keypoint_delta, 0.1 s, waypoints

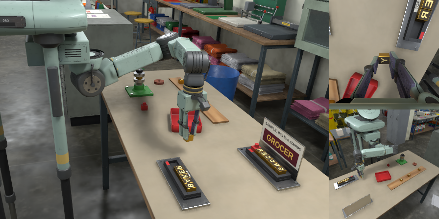R 111 523 948, 0 100 1, -87 0 -48, 28. Base. Camera 612, 2 42 90, 100 -5 0

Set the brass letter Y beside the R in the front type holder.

R462503398494500490505500507 B500500500
